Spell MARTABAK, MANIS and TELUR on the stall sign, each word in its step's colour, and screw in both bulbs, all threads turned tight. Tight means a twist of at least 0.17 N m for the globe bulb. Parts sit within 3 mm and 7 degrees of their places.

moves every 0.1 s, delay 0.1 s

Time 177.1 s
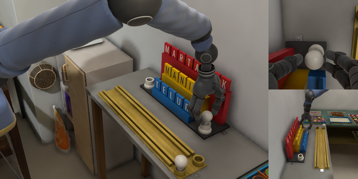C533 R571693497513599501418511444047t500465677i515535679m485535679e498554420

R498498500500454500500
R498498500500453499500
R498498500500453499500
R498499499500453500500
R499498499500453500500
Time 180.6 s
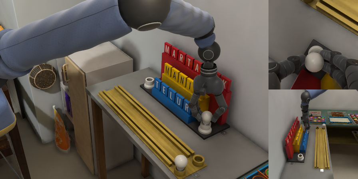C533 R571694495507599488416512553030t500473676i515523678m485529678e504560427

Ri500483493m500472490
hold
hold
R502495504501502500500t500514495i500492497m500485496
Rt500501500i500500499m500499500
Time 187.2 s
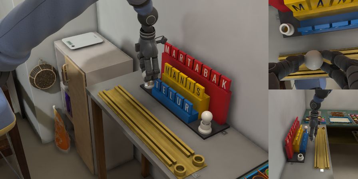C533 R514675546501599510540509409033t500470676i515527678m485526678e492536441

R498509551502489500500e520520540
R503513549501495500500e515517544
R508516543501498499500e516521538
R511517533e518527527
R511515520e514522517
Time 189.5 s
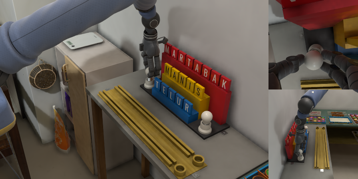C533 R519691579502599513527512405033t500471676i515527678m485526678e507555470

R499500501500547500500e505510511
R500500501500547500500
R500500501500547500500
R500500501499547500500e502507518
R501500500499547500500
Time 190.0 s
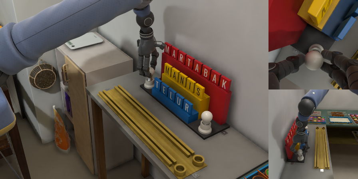C533 R519691579511599507443512419033t500471676i515527678m485526678e508558475

R501500500500547500500e503510517
R501500500500547499500
R501500500499548500500e503511518
R501500500499550500500
R501500500499551500500e504513513
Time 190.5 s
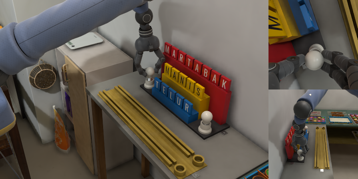C533 R519692579511599495401511494033t500472676i515527678m485527678e509562483

R500500499500551500500i500490496m500489497
R500500499500551500500e506517506
R500500499499551500500
R500500499499551500500e508519501
R500500499500551500500
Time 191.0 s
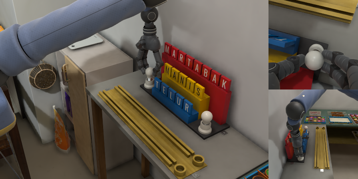C533 R519692579502599487439511578033t500472676i515528677m485527678e511568487

R500500499500549500500e506512494
R500500499500546500500t500507498i500492498m500492498
R500500500500539500500t500502500i500497500m500497500e501501494
R500500500500529500500t500499500i500501500m500501500e497492497
R499500500500516500500t500498500i500502500m500503500
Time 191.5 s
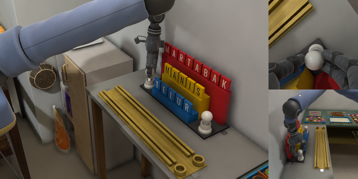C533 R519692579491599490521512597034t500471676i515528677m485527678e514572484

Rt500497500i500504500m500504500
Rt500497500i500504500m500504500
Rt500497500i500503500m500503500
Rm500504500
Ri500501500
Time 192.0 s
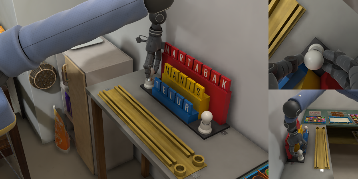C533 R519693579490599491535512593043t500467676i515532678m485531678e513571484

Rt500499500
R498498500i500501500
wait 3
R498496500500489500500e494488508
R498495500500476500500e490481513
R498495501500464499500e490482515
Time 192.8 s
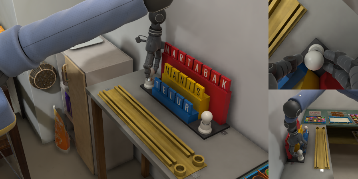C533 R519692579490599490528512595046t500465676i515534678m485534678e512568485

R499498500500454499500e490484515
R499498501500450500500
R498498500500450500500e491487510
R498498500500450500500e495492503
R499498500500449500500e498495499
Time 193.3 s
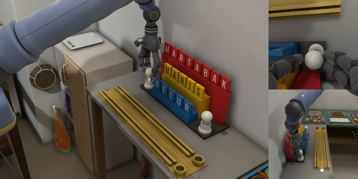C533 R519691579501599487447512584046t500465676i515534678m485534678e506558491

R498498500500449499500
R498499500500450499500e496491495
R498498500500450500500
R498498500500451500500
R498498499500452500500e499493487
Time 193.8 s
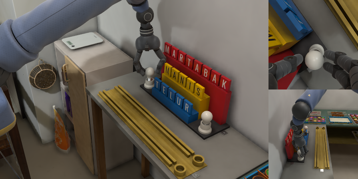C533 R519691579511599493401511503046t500465676i515534678m485534678e503552489

R497499499500452500500
R499499499501452500500
R498498500501453500500
R499498499500454500500e500498486
R499498499500454500500
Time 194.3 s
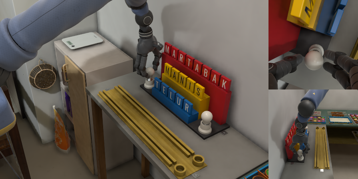C533 R519691579512599505438511422046t500465676i515534678m485534678e501546482

R498499500500454500500
R498498500500454500500
R498498500500454500500e500499495
R498498500501457500500t500504501i500496501m500494500e503504494
R499499499501465500500e504505496
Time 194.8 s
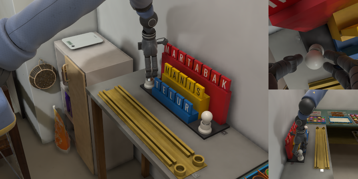C533 R519691579503599512522511403046t500465676i515534678m485534678e499543477

R500499499500476500500t500505500i500495500
R499498500500489500500t500506500i500494500m500494500
R498498501500501500500t500506500i500494500m500495500
R498498500500514500500t500502499i500498499m500498499
R499499500500526500500t500506498i500495498m500495498
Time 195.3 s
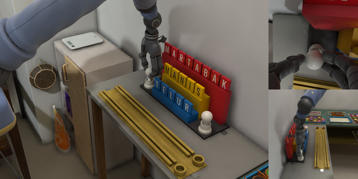C533 R519691579499599513555512417035t500471677i515529679m485528679e500543477

R499499500500537500500t500510496i500491497m500492497e508512498
R499498500500544500500t500512496i500490497m500491497
R499498500500546500500t500512496i500490497m500490497
R498498501500546500500
R499498501500546499500e504509512
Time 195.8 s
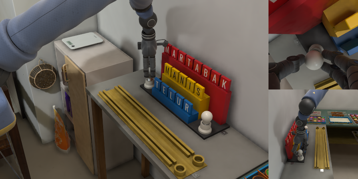C533 R519692579507599511487512402033t500472676i515528678m485527678e502547476

R499498500499546500500
R499497500499547500500
R499498500500548500500e504510516
R499497500500548500500
R499497500500548500500e504513515
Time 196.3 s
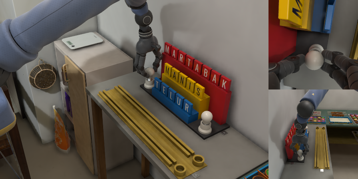C533 R519692579513599501415511449033t500472676i515528678m485527678e503550483

R499498500499548500500
R500497500499549500500
R499497500500551500500e507516510
R499497500500552500500
R499498500500552500500e509519504
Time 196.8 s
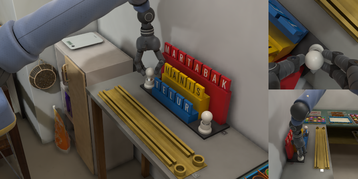C533 R519692579508599490409511540033t500472676i515528678m485527678e506557489

R499497500500552500500
R499497500500551500500e510520497
R499498500500551500500
R499498500500550500500t500511497i500491498m500491498
R499497500500543500500t500505499i500496499m500496499e506510492
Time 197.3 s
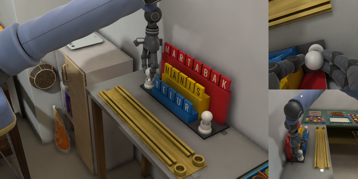C533 R519692579496599488484512598033t500472676i515528678m485527678e510566488

R498498500500532500500t500499500i500501500m500501500e500498496
R498498500500519500500t500499500i500502500m500502500e497493499
Rt500498500i500503500m500503500
Rt500497500i500504500m500504500
Rt500495500i500504500m500505500
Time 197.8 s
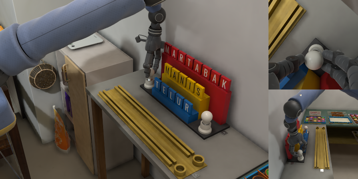C533 R519692579490599491534512593038t500469677i515530678m485530678e511565485

Rm500503500
hold
hold
R499499499
hold
hold
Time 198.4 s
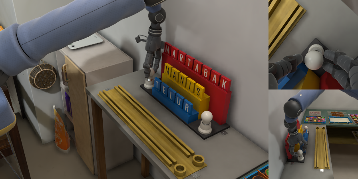C533 R519692579490599491534512593047t500464677i515534678m485534678e511566485

R499498500500490500500
R498498501500477500500
R498497501500464500500
R498498500500454500500e490486516
R499498500500451499500e492489512
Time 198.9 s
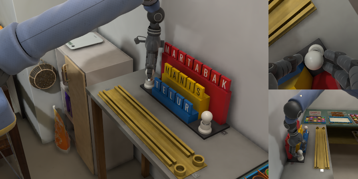C533 R519692579493599488502512599047t500464677i515534678m485534678e508561489

R499498500500451499500e496495507
R499498500500451500500e499497502
R499498500500450500500e499497499
R498498500500450500500
R497498500500450499500e496491495
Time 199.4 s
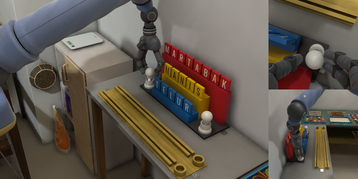C533 R520692579505599488420511559047t500464677i515534678m485534678e505556491

R497498500500450499500
R498499500500451500500
R498499500500451500500
R498498500501452500500e500495484
R499498499501453500500
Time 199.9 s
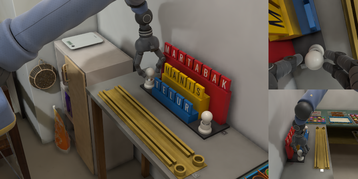C533 R519692579513599497406511468047t500464677i515534678m485534678e502549487

R499498498500453500500
R499498499500453500500e500498487
R498498500500454500500
R498499500500454500500
R498499499500454500500
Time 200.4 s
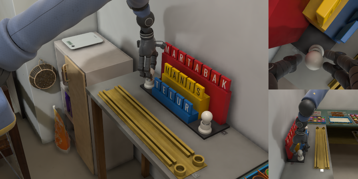C533 R519692579509599509467511406047t500464677i515534678m485534678e501546479

R499498499501454500500e500499494
R499498500501456501500t500506500i500495500m500495500e502503494
R499499500500464500500e504506497
R499498500500475500500t500506500i500495500m500495500
R498498500500488500500t500506500i500495500m500495500
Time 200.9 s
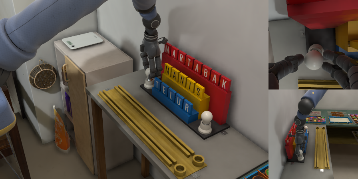C533 R519692579500599513547512412039t500468677i515531678m485530678e500544477

R498499500500500500500t500501500i500495500m500495500
R499499500500513500500t500503499i500497499m500497499
R499499500500525500500t500508497i500494498m500494498
R498499500500536500500t500513496i500492497m500492497
R498498500500543500500t500513496i500491497m500491497e507511500
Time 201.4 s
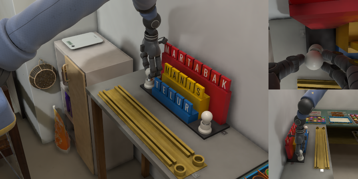C533 R519692579500599513539512409035t500471677i515528678m485528678e501545476

R499498500500546499500t500513496
R499498500500547499500
R499498501500546500500e504509511
R499498501500546500500
R499498500500547500500
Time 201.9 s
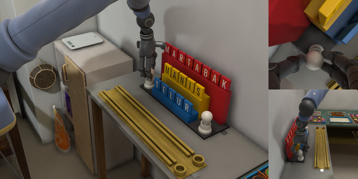C533 R519692580510599508455512411033t500472677i515528678m485527678e503549479

R499498500499547500500e504510516
R499498500499548500500
R500498500500548500500
R499498500500548500500e505513513
R499497500499549500500
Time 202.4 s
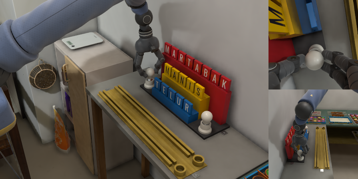C533 R519693579512599497402511482033t500472676i515528678m485528678e504553486

R499498500499550500500e507516511
R499498500500552500500
R499498500500553500500
R499498500500552500500e509520501
R499498500500551500500
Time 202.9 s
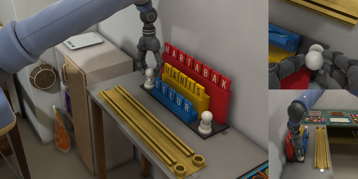C533 R519693579503599487431511571033t500472676i515528678m485528678e507560490

R499498500500551500500e511521493
R499498500500550500500t500511497
R499498500500544500500t500505499i500496499m500496499e506511491
R499498500500533500500t500500499i500501500m500501500e499497496
R499498500500520500500t500499500i500502500m500502500e497493499
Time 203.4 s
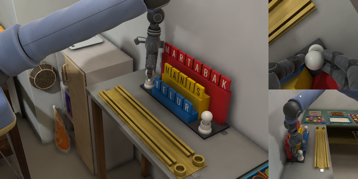C533 R519693579492599489517512598034t500471677i515528678m485528678e512568486

R498498500500508500500t500498500i500503500m500503500
R499498500t500497500i500504500m500504500
Rt500495500i500504500m500504500
hold
hold
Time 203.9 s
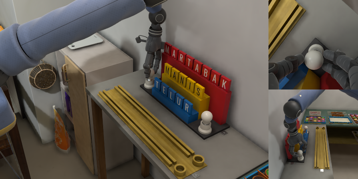C533 R519693579490599491535512593043t500467677i515533678m485532678e511566485

R498498500500491500500m500501500
R498498500500480500500
R498498501500468499500
R498498500500457499500
R499498500500451500500e491487513
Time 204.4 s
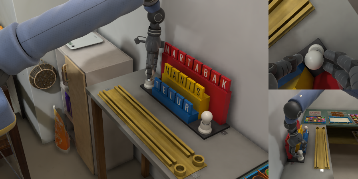C533 R519693579493599488506512599047t500465677i515534678m485534678e509562488

R499498500500450500500e496495508
R499499500500450500500e499499503
R499498500500450500500e498497500
R498498500500450499500e497494497
R497498500500449499500
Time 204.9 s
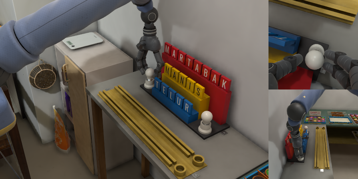C533 R520693579505599488422511562047t500465677i515534678m485534678e505557491

R497498500500449500500
R498498500500450500500e498492490
R499499499500451500500
R499499500501451500500
R498498500501452500500
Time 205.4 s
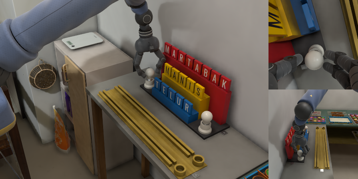C533 R519693579513599497405511471047t500465677i515534678m485534678e503550487

R497497499500453500500e500497485
R498498499500453500500
R499499499500454500500
R499498500500455500500
R498499500500455500500
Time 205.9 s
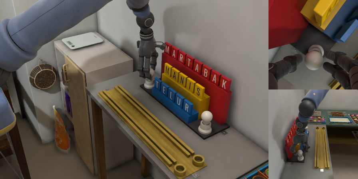C533 R519692579510599508465511407047t500465677i515534678m485534678e501546480

R499498500501454500500e500499493
R499498499501458500500t500505500i500495500m500495500e504504492
R499499499500467500500e505507495
R499499500500479500500t500505500i500495500m500495500
R499499500500491500500t500505500i500495500m500495500
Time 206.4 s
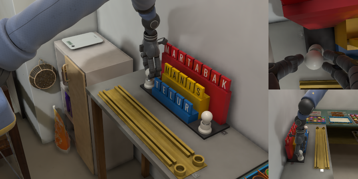C533 R519692579501599513542512410040t500468677i515531678m485531678e500545476

R498498500500503500500t500501500i500495500m500495500
R498498500500515500500t500501500i500499500m500499500
R498498500500526500500t500506498i500497499m500497499
R498499500500537500500t500510497i500494498m500493498
R498499501500543500500t500513496i500491497m500491497e507510503
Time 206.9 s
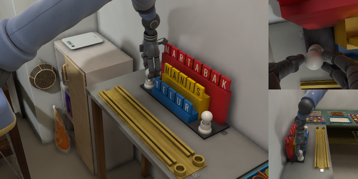C533 R519693579502599513529512405036t500470677i515528678m485528678e501545476

R499498501500545500500m500491497
R499498500500546500500t500512496i500491497m500490497
R498498500500546499500e504509512
R499498501500547499500i500491498
R499498501500547500500
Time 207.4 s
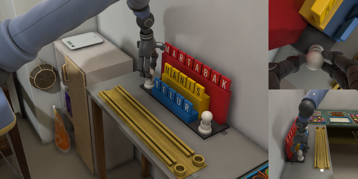C533 R519693579511599507447512416033t500471676i515527678m485528678e503549479

R499498500500547500500e503510516
R499498500500548500500
R499498500500549500500e505513515
R500498500499550500500
R500498500500551501500
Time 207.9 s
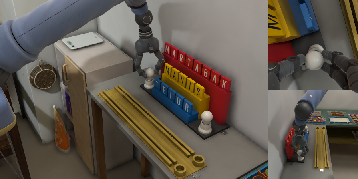C533 R519693579512599495401512492033t500472676i515528678m485528678e505554487

R500497500500552500500e508518507
R499498500500552500500
R499498500500552500500
R499498500500553500500e510521498
R499498500500552500500
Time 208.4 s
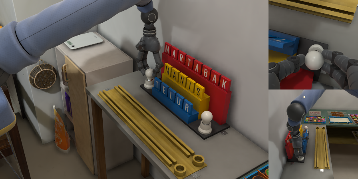C533 R519693579502599487440511579033t500472676i515528678m485528678e508561490

R500498500500551500500
R499498500500547500500t500508498i500494498m500494498
R499498500500537500500t500502500i500498500m500498500e503504494
R499498500500525500500t500499500i500501500m500501500e497493498
R499498500500512500500t500498500i500503500m500502500
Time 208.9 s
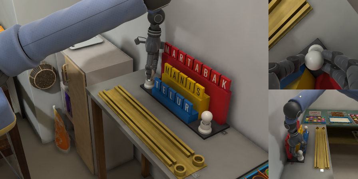C533 R519693579491599490524512596034t500471677i515528678m485528678e512568485

Rt500497500i500504500m500504500
Rt500496500i500505500m500505500
Rt500496500
hold
R498498500500494499500
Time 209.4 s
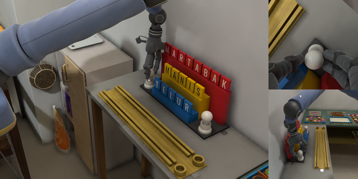C533 R519693579490599491535512593045t500466677i515533678m485533678e511567485

R498498500500484499500
R498498501500472500500
R498498501500460500500
R498498500500452500500e490485516
R499498500500450500500e494491511
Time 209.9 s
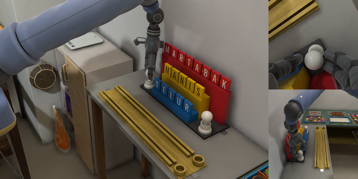C533 R519693579494599488494512599047t500464677i515534678m485534678e508561489

R499499499500450500500e498497505
R499499500500450499500e499498501
R498498500500450499500e498496498
R497498500500449500500
R498498500500449500500e496490494
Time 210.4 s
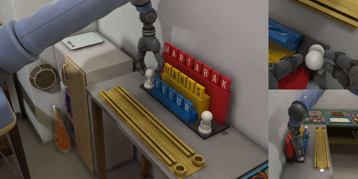C533 R519693579507599489415512551047t500464677i515534678m485534678e505556491

R498498500500450499500
R498498500500450500500
R498498500500451500500e499495486
R499498500501453500500
R498499499501453500500
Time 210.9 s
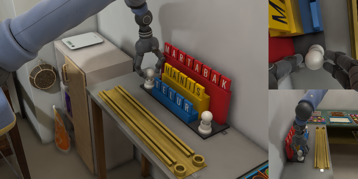C533 R519693579513599499410511458047t500464677i515534678m485534678e502550486

R498498499500453500500
R498498499500453500500
R499498500500454500500e501499488
R499499499500455500500
R499499499500455500500
